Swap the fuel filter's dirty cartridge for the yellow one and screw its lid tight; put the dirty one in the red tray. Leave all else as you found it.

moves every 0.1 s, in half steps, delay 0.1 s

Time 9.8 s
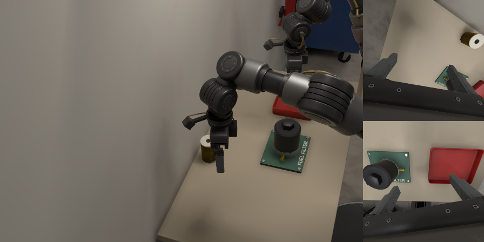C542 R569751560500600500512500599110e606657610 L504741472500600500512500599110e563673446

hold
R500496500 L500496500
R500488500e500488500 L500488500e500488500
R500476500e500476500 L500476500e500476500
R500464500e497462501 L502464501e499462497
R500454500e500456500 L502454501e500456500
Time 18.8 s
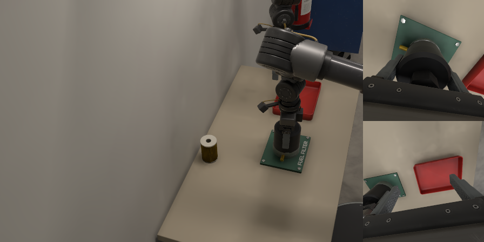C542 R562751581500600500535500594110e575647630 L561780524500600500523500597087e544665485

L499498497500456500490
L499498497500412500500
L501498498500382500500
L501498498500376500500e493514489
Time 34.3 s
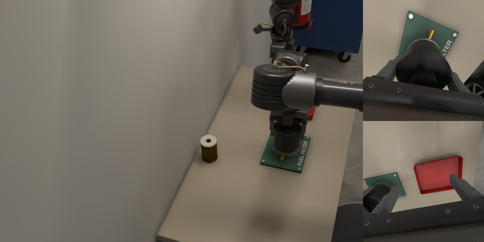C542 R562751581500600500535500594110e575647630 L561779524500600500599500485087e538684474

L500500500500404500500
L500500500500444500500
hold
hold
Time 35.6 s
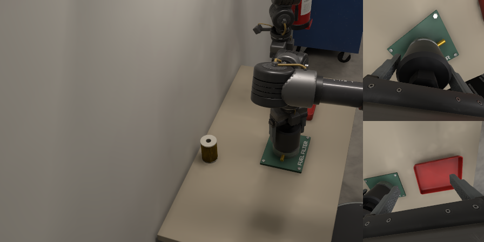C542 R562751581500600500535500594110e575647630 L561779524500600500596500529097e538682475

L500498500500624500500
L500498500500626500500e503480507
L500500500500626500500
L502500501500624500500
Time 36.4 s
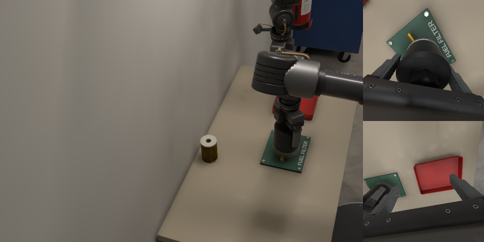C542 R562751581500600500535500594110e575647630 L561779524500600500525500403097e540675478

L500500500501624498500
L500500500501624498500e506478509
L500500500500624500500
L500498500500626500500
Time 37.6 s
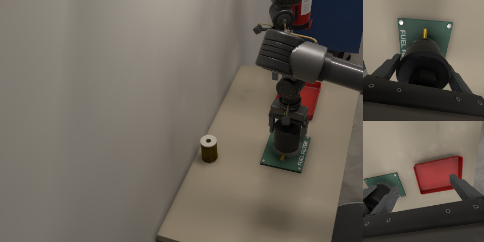C542 R562751581500600500535500594110e575647630 L561778524500600500420500560097e543665484

L500500500500536500500
hold
hold
L500500500500500500500
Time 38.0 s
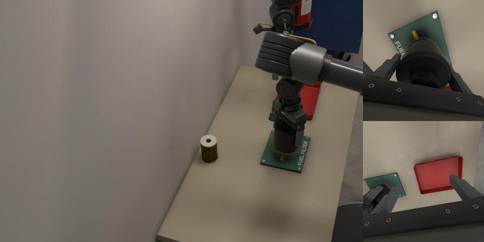C542 R562751581500600500535500594110e575647630 L561779524500600500446500584097e543666483

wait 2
L501500498500500500460
L501500498500500500460
L500500500500500500460
hold
L500498500500500500490
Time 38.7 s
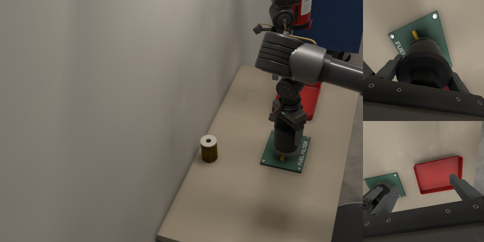C542 R562751581500600500535500594110e575647630 L561779524500600500446500584089e543666483

L500500500500500500490
L500498500500476500490
L500498500500434500500
L500498500500396500500
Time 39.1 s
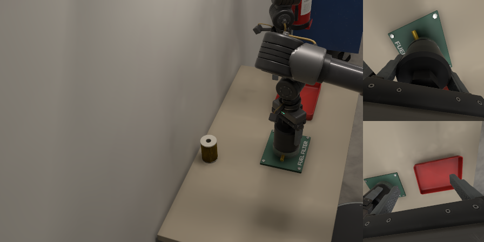C542 R562751581500600500535500594110e575647630 L561779524500600500446500584087e543666483

L500498500500380500500e493514489
L500496500500380500500
L500496500500380500500
L500496500500378500500e495514490
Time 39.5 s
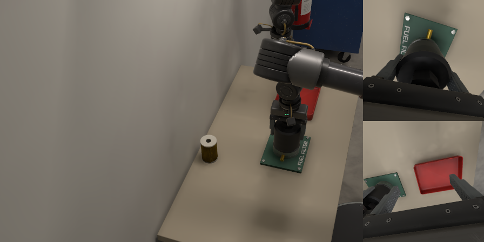C542 R562751581500600500535500594110e575647630 L561779524500600500403500525087e542669481

L500496500500378500500
L500496500500378500500
L500496500500376500500
L500496500500378500500e495510490
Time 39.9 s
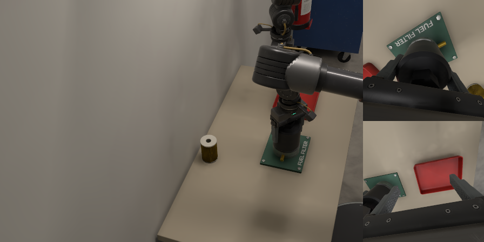C542 R562751581500600500535500594110e575647630 L561778524500600500415500448087e540673479

L500494500500378500500
L500494500500378500500
L500494500500378500500
L500494500500378500500e497510493
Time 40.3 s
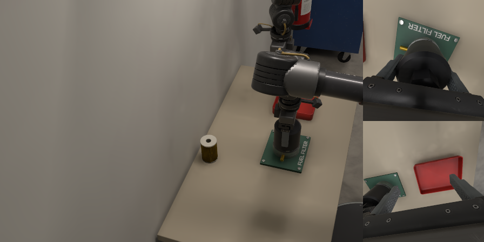C542 R562751581500600500535500594110e575647630 L561778524500600500478500402087e539676477

L500494500500380500500
L500494500500380500500
L500492500500378500500
L500492500500378500500e497506493
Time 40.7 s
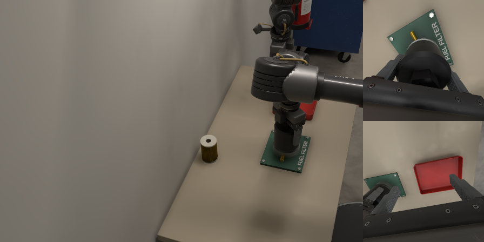C542 R562751581500600500535500594110e575647630 L561778524500600500555500416087e539679476

L500492500500380500500
L500492500500378500500
L500492500500378500500
L500492500500380500500e499508494
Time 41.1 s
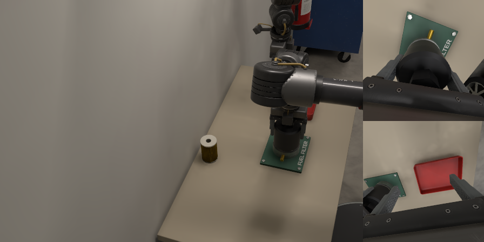C542 R562751581500600500535500594110e575647630 L561778524500600500598500482087e538682475

L500490500500378500500e502484501
L500490500500402500500e502474504
L501494498500446500500
hold
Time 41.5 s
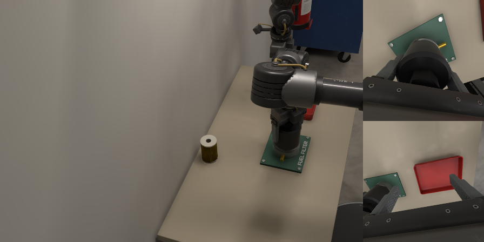C542 R562751581500600500535500594110e575647630 L561777524500600500587500549087e538681474

hold
L500500500500500500500
hold
hold
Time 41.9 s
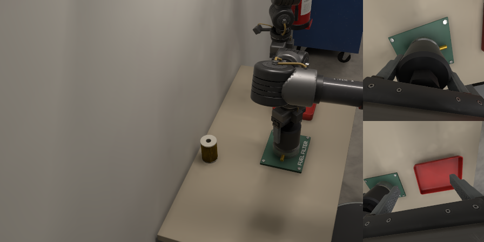C542 R562751581500600500535500594110e575647630 L561777524500600500579500561087e538681474

hold
hold
R500500500500500500480 L500474500
L500446500
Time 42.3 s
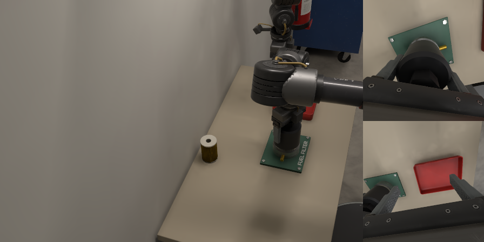C542 R562751581500600500535500594110e575647630 L561777524500600500579500561087e538681475

L500414500
L497404493
L471422475
L443454452
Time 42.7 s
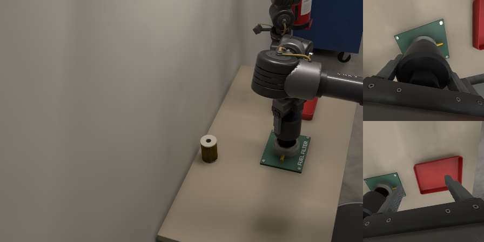C542 R562751581500600500535500594090e575647630 L561764524500600500579500561087e539671472

L418492435e494490416
R497500493 L410514429e494504416
R498506473 L411530431e494518426
R500512448 L416538434e495526433
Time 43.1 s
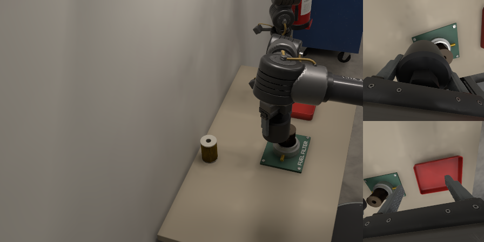C542 R562752581500600500535500594090e575647630 L547759513500600500579500561087e538667458

R501520416 L422546437e496532446
R500526394 L422556437e497536448
R500528380 L428568441
R498530379 L437576449
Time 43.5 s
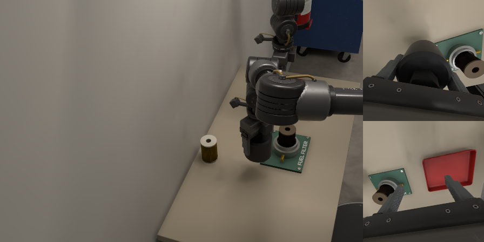C542 R562755567500600500535500594090e567649616 L532768501500600500579500561087e537673446

R499530377 L456582465
R500530382 L472578480
R502528383e478528385 L490564494
R502526388e485526392 L498546499
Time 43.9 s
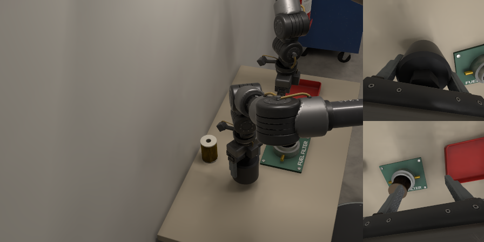C542 R561761544500600501535499594090e558655593 L522783493501600500579500561087e537684442

R500522406e492522410 L502528501
R500518429e497520432 L502518501
R498510461
R500502486 L501502503
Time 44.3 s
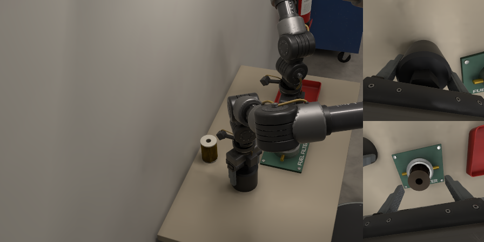C542 R561765526501600501535499594090e556660575 L522790493500600500579500561087e536689443

hold
hold
R500500500
hold
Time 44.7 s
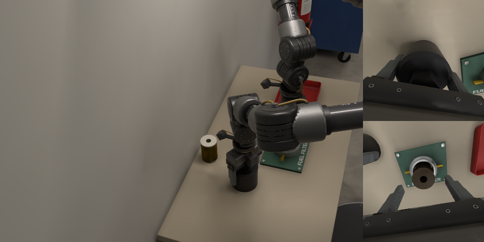C542 R561766524500600500535500594090e557660573 L522790493500600500579500561087e536689443

L500502500500500500516
hold
hold
hold
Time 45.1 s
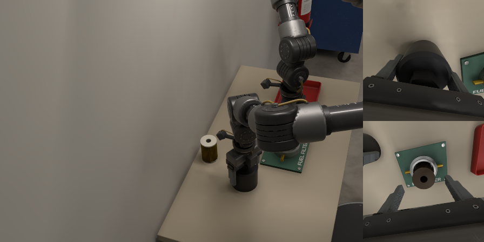C542 R561766524500600500535500594090e557660573 L522790493500600500579500561087e536689443

R500504500 L500496500
R500520500 L503478499
R499542502 L502456501
R499562502 L500432500e504450490
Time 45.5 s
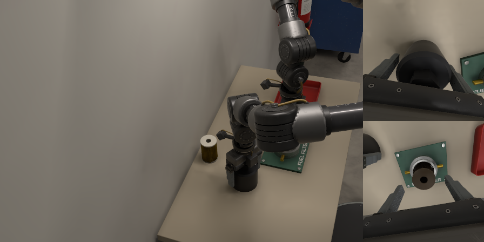C542 R561767524500600500535500594090e556661573 L522790493500600500579500561103e536688443

R501570503 L495418504500498500500e505438496
R502562501 L481418519502486501500
R502544501 L463430541505474503500
R500524500 L446456560507466507500
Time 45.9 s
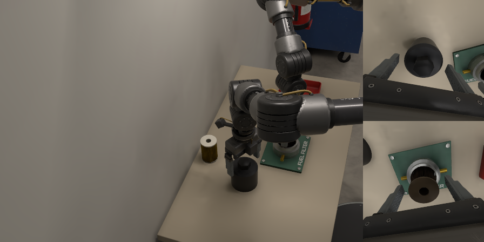C542 R561778524500600500535499594090e554671571 L521777493500600500579500562103e537678442

L435478570506464509500
L430494574508464510500
L429500576508464510500
L429506576507464511500
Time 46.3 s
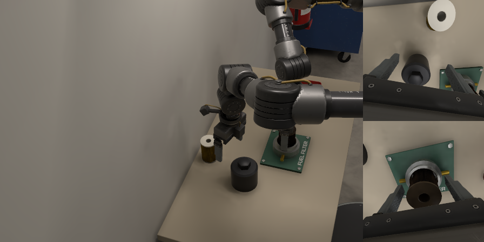C542 R561782524500600500535500594090e554674571 L511770505495600504564500577103e536677452

L431508573507466511500e503520582
L443510561505472510500e506518574
L455508545504478509500
L475504525
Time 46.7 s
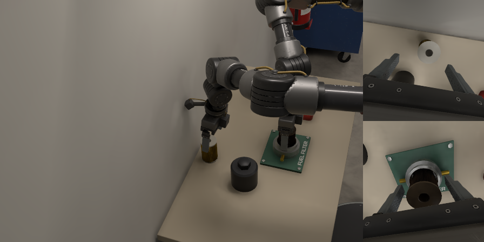C542 R561782524500600500535500594090e554674571 L498771518488599506544500590103e537681467

L490502508
hold
hold
hold
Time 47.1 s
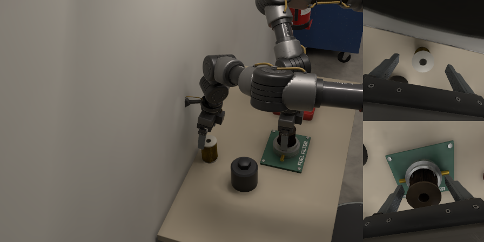C542 R561782524500600500535500594090e554674571 L494771523484599506538500593103e537683471

R502500501499500502460
R502500501499500502460
R500500500500500500460 L500500500
hold
